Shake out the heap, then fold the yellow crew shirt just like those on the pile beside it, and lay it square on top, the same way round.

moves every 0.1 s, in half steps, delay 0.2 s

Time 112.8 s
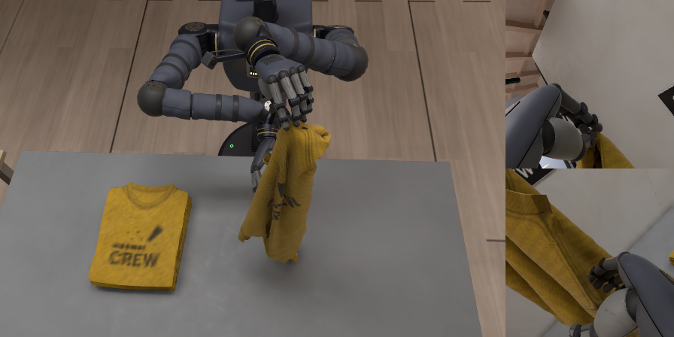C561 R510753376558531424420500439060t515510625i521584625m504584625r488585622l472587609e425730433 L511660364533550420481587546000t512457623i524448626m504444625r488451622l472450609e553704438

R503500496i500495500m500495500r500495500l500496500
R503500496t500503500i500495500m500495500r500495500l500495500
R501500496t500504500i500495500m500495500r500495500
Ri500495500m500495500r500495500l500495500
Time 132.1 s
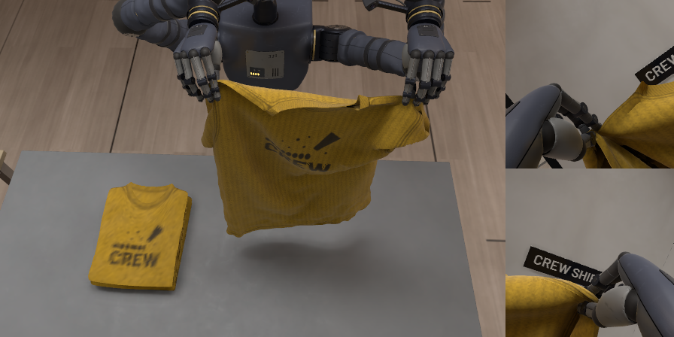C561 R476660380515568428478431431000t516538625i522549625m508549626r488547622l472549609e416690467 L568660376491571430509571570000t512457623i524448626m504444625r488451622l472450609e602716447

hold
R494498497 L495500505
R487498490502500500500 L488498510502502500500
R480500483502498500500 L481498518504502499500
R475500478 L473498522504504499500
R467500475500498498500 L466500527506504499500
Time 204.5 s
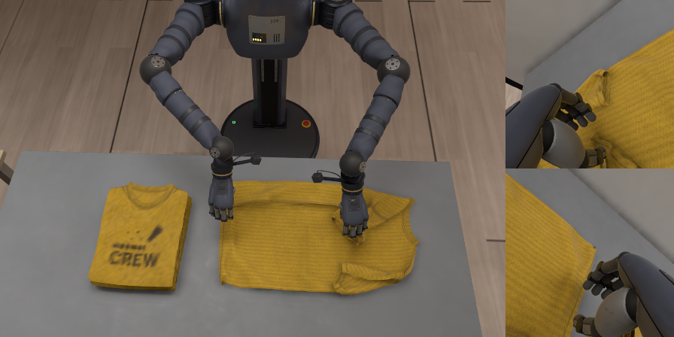C561 R470815388500600500495500400036t515521625i521572625m504572626r488572622l472574609e418744469 L560815374500600500490500600035t515479625i521429625m504428625r487427622l473425609e596749467

R499500520 L501500520 B510500500
R501500522 L501500522 B511500500
R501502524e491484507 L503500525 B512500500
R500500526e491486507 L502500527e520488513 B513500500
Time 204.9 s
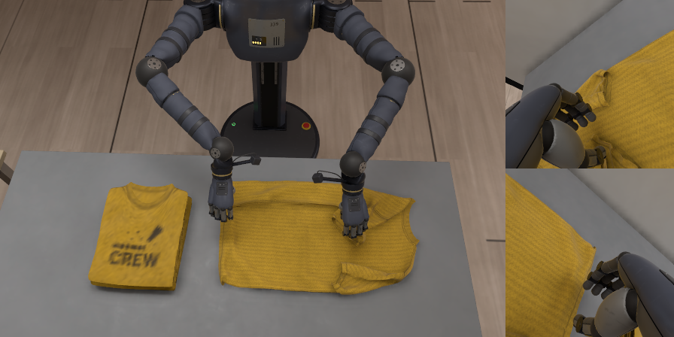C561 R470815388500600500495500400036t515521625i521572625m504572626r488572622l472574609e416743467 L560815374500600500490500600035t515479625i521429625m504428625r487427622l473425609e599748465

R502500529 L500500528e516484512 B514500500
R502500531 L500498528e520492515 B515500500
R500500530 L500500530e522498515 B516500500
R502500531 L502502531e520494515 B516500500
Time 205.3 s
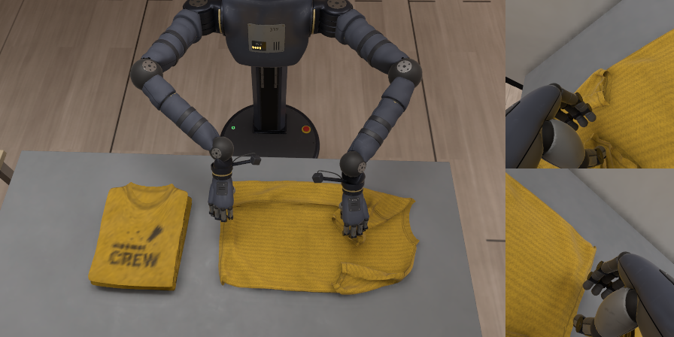C561 R470815388500600500495500400036t515521625i521572625m504572626r488572622l472574609e413740463 L560815374500600500490500600035t515479625i521429625m504428625r487427622l473425609e603746462

R502500531 L501502533 B516500500
R501500533 L501500533 B516500500
R501498533 L501498533 B516500500
R501500533 L502498531 B516500500
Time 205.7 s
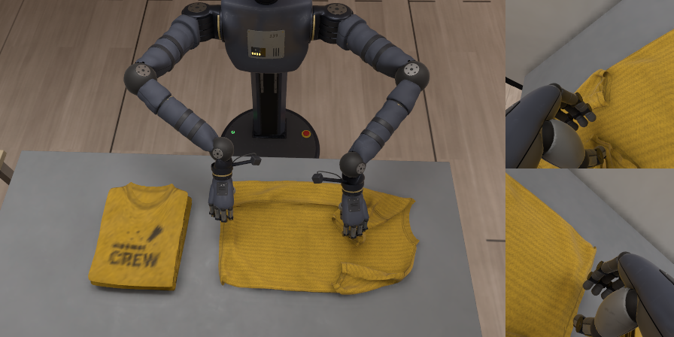C561 R470815387500600500495500400036t515521625i521572626m504572626r488572622l472574609e409739457 L560815374500600500490500600035t515479625i521429625m504428625r487427622l473425609e607745459

R502500531 L502500531 B515500500
R500500528 L502500531 B515500500
R500500528 L502500529 B514500500
R502500527 L501500524 B513500500
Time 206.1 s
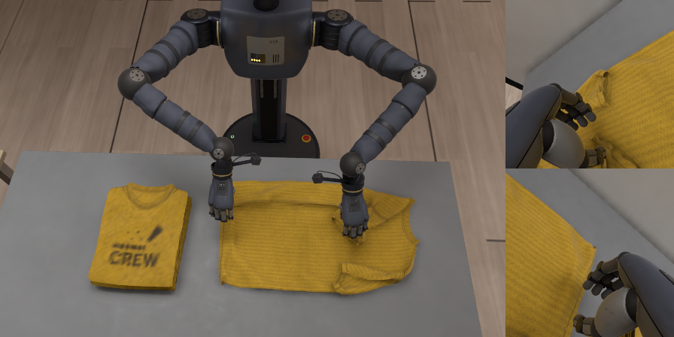C561 R470815388500600500496500400036t515521625i521572626m504572626r488572622l472574609e406738452 L560815373500600500490500600035t515479625i521429625m504428625r487427622l473425609e611744455

R501500524 L501500524 B512500500
R501500522 L501498522 B511500500
R501500518 L499498518 B510500500
R502500516 L500500516 B508500500
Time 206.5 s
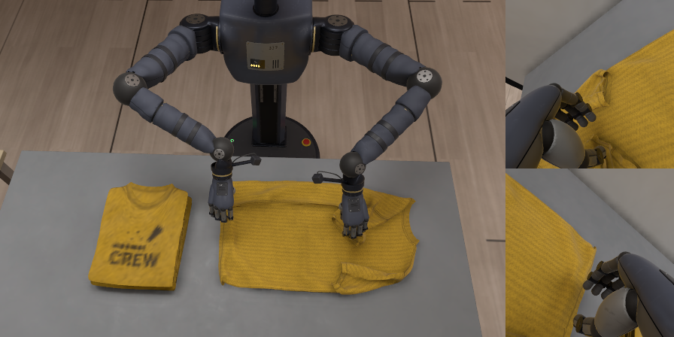C561 R470815387500600500496500400036t515521625i521572626m504572626r488572622l472574609e404737447 L560815373500600500490500600035t515479625i521429625m504428625r487427622l473425609e614744452

R500498514 L500500514 B507500500
R500498512 L500500512e503494505 B505500500
L501498508 B504500500
R499500504
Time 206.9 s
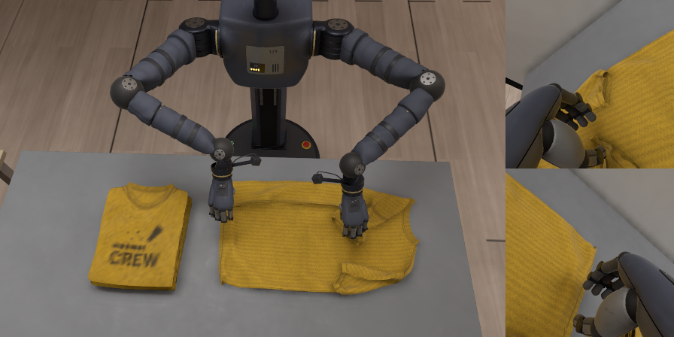C561 R470815387500600500496500400036t515521625i521572626m504572626r488572622l472574609e402737444 L560815373500600500490500600035t515479625i521429625m504428625r487427622l473425609e616745450

L500500502
hold
hold
hold
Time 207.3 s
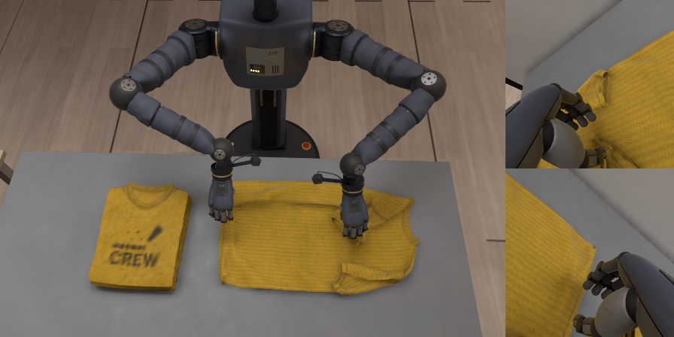C561 R470815387500600500495500400036t515521625i521572626m504572626r488572622l472574609e402737443 L560815373500600500490500600035t515479625i521429625m504428625r487427622l473425609e616744450

hold
L505500505500496500500t500502500i500497500m500497500r500498500l500498500
L510500512500490500500
L516498518500484500500
L519498523500480500500
